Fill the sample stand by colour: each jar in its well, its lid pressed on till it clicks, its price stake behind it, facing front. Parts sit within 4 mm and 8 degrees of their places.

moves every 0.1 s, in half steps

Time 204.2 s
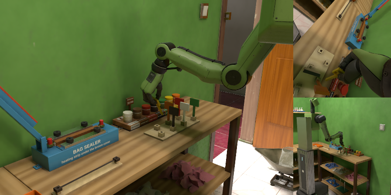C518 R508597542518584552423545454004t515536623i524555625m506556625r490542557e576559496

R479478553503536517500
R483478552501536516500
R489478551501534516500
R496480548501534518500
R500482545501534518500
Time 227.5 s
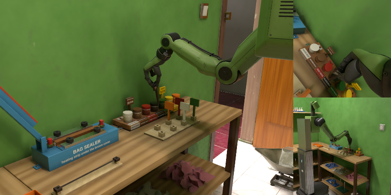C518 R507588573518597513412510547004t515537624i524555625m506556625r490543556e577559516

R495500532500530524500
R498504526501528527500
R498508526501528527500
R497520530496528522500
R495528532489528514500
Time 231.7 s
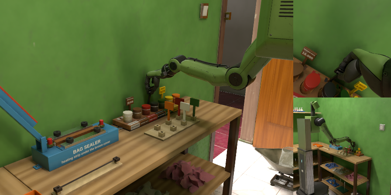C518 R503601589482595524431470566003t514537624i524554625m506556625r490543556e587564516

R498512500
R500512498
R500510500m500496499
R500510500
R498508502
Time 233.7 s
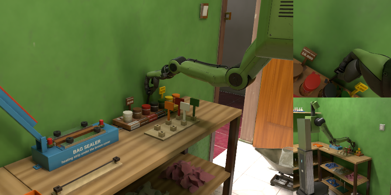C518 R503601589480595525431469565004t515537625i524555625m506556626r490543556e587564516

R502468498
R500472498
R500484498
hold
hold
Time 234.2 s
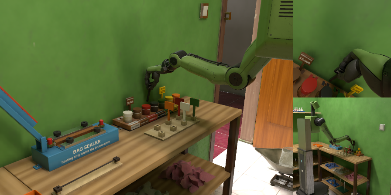C518 R503595589481595524431469566004t515537625i524555625m506556626r490543556e587564516

R500500500
R500502500
R500508500502498500500
R500518500
R500522500502498500500
R500520502
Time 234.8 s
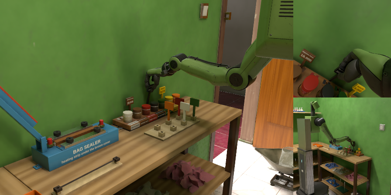C518 R503599589481595526431468565004t515537625i524555625m506556626r490543556e587564516

R500512500
hold
Rt503511496m499494497
hold
R500500500
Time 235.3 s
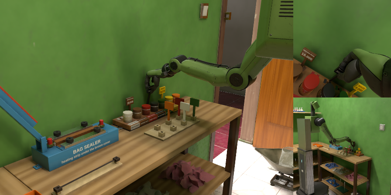C518 R503600589481595526431468565003t515537624i524555625m506556625r490543556e587564516

R500504500
R500510500
R500512500
R500510500502498500500
R498510500
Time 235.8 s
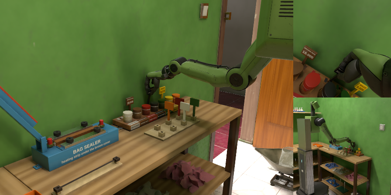C518 R503602589480594526430468564003t515537624i524555625m506556625r490543556e587564516

R498512500
R498510502
R500510502
R500510500
R500506500
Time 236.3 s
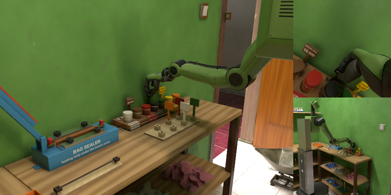C518 R503604589480594526430467564003t515537624i524555625m506556625r490543556e587564516

R498508500
R497510504t502511497m500496498
R497512504502498500500
R497512504506498503500
R500512502507498507500
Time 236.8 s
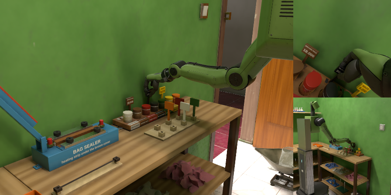C518 R502604590477593529430464562003t515537624i524555625m506556625r490543556e587564516

R500502500496502497500
hold
hold
hold
hold
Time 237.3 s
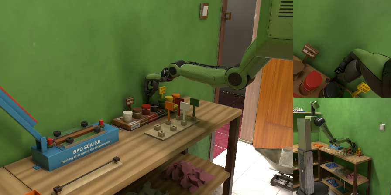C518 R502604590479594527430467563004t515537625i524555625m506556625r490543556e586564516

hold
R502490500
R504476499
R505466497
R505464495
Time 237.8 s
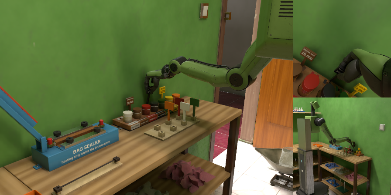C518 R503600589480594527430466563004t515537625i524555625m506556625r490543556e587564516

R505466497498502498500
R502472498
R500482500
Rt501512496
hold
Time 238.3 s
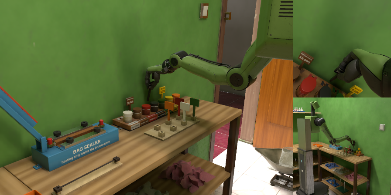C518 R503595589481594527431468564004t515537624i524555625m506556625r490543556e588564516

hold
R498510498500500502500
R498520498498502502500
R498524498498502502500
R498520500
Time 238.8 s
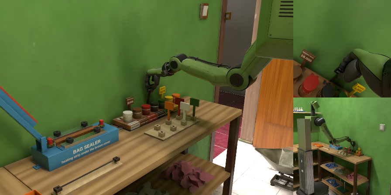C518 R503599588480595526431468565004t515537624i524555625m506556625r490543556e588564516

hold
hold
hold
R500504500
R500508500498500500500
R500510500
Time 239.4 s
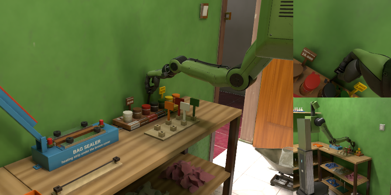C518 R503601588480595525431468565004t515537624i524555625m506556625r490543556e588564516

R498510500
R500512500
R500510502
R500512502498502500500
R498510502
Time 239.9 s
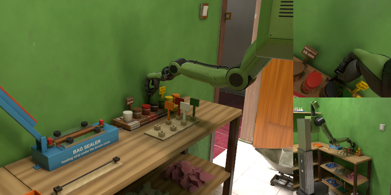C518 R503603589480595524432469566004t515537624i524555625m506556625r490543556e587564516

R498508502
R498506500
R500506500
R500508500500500500500
R498506502
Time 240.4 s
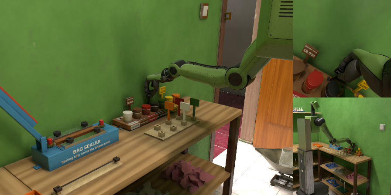C518 R502606589480595524432469566004t515537624i524555625m506556625r490543556e586564516

R495504503502500502500
R497502504505498505500
R500502502507498505500
R500502500507498507500
R498502500508498510500
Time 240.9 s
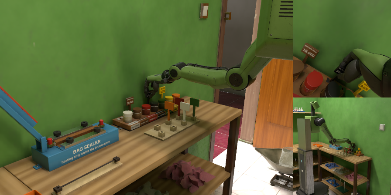C518 R502606590476593528432463564003t515537624i524555625m506556625r490543556e587564515

R498502502508498510500
R497504504509498508500
R497504504507498507500
R498504502507498507500
R498504502508498510500
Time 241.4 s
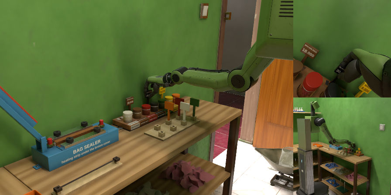C518 R501607590469589534434454560004t515538624i524556626m506557626r490543556e589565514

R498506502507498507500
R495506503507498507500
R495506503505498507500
R496506501505498505500
R495506503505498505500
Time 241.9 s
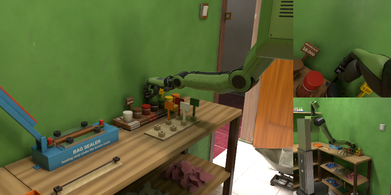C518 R500608591463585538436448556005t515537624i524557626m506557626r490543556e589566514

R496508501505498505500
R498508502
R498506502502500502500
R498502502500500500500
R498502502t503511497
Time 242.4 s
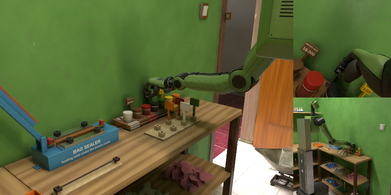C518 R500608591462584539437446556005t514537624i524557626m506557626r490543556e589566514

R498502502500500500500
hold
hold
hold
R500490498498500498500
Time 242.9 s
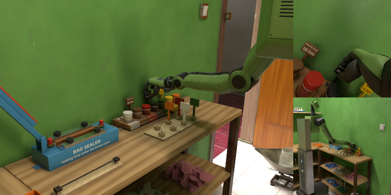C518 R500608591463585538436447556005t515537624i524557626m506557626r490543556e589566514

R503478496495502495500
R503470496493502495500
R503464494493502493500
R505472493492502490500
R503476496490502490500
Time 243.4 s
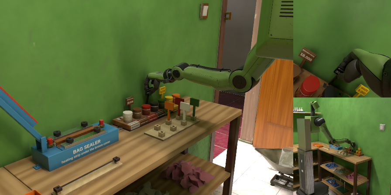C518 R502601590470590532434456561004t515536625i524555625m506556625r490543556e590566514

R502480498490504490500
R502478498490504490500t502513496m500497499
R503474496492502490500
R503472496493502491500
hold
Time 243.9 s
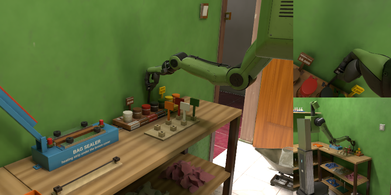C518 R503596589478594526432466566004t515536625i524555625m506556625r490543556e588564516

R500494500
hold
hold
R502504498502500502500
R502508498505500507500
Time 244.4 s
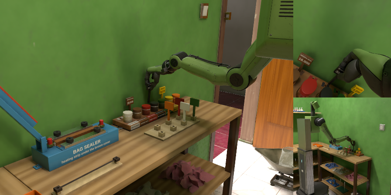C518 R503596589478594526433466566004t515536625i524555625m506556625r490543556e588564516

R502510498508498510500
R502510498508498510500
R502512498507498507500
R502512498505498507500
hold
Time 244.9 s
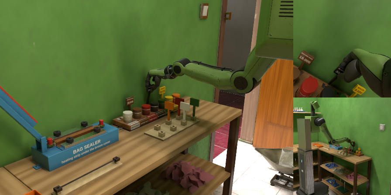C518 R503598589471591531434458562004t515536625i524555625m506556625r490543556e591566514

R502504498502500502500
R500500500
hold
hold
R500504500
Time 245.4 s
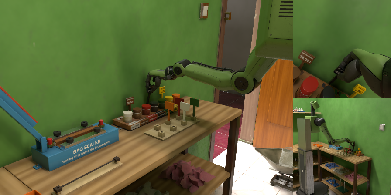C518 R503599589470590532435456562004t515536625i524555625m506556625r490543556e592567514

R500510500
R500512500t501513496
R498512500
R498510500
R500512500
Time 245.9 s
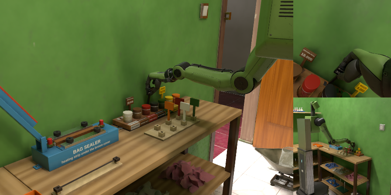C518 R503602589470590532435456562004t515536625i524555625m506556625r490543556e591567513

R500512500
R498510502500500500500
R498508502
R498508500
R500508500
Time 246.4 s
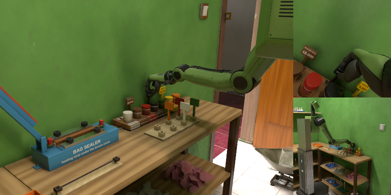C518 R503604589470590531435457562004t515536625i524555625m506556625r490543556e591566514

R500506500
R500506502
R495504503
R493504503502500500500
R495504503504498503500
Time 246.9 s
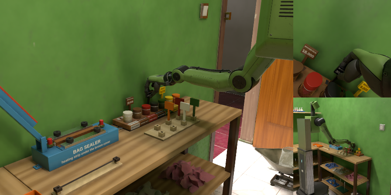C518 R502606590469590532435456561004t515536625i524555625m506556625r490543556e590566514

R495504503507498505500
R495506505507498505500
R493508507507498505500
R493508505505498505500
R493510503505498505500
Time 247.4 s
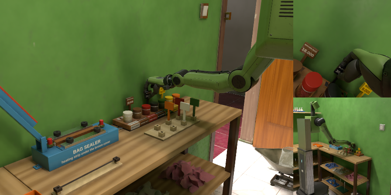C518 R500607591465586536436450558005t515537625i524556626m506557626r490543556e589566514

R495510503
hold
R498502502
hold
hold
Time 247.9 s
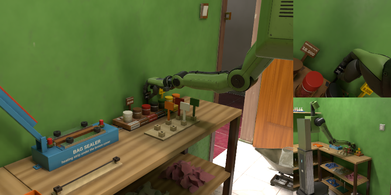C518 R500608591464586537436449557005t515537625i524556626m506557626r490543556e588565515

R500502500t501511496i498493498
R500504500t500505498i499497499m500498499
Rt500499500i500501500m500501500
Rt500498500i500501500m500502500
Rt500497500i500502500m500503500
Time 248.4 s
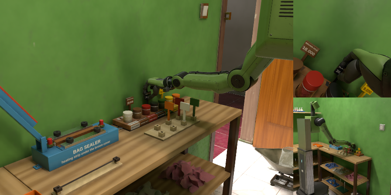C518 R500609591464586537436449557009t515534625i524558626m506559626r490543556e588565515

Rt500496500i500503500m500504500
Ri500504500
R500500500r500499502
R500496500t500498500i500503500m500502500r500499505
R500482500m500501499r500497506
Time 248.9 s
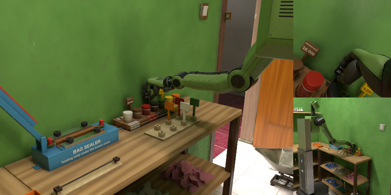C518 R500608591464586537436448557017t515530624i524563626m506562626r490541559e588565514

R500466500t500499500i500501499r500498506
R500458500502500500500r500499505
R503462496502500498500t500496500i500504500m500506500
R504474487504496490500m500507500r500501502
R508484477507492483500m500504500
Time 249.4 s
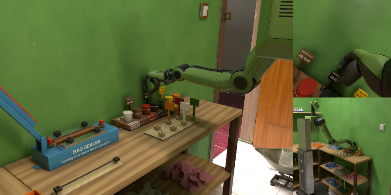C518 R501599590467586539433450554026t514527624i524567626m506568625r490540565e591566514

R512490466510488475500r500500501
R515490460511484469500
R515492458512482468500
R513492458510482467500
R510494455508480467500
